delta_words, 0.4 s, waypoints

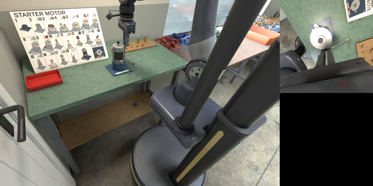R -46 346 758, 0 100 0, -47 0 88, 9. Base. Camera 1353, 6 69 72, 100 -9 0

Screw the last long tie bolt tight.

R right 1 down 1 near 3 cw 16 open 15 B500500500
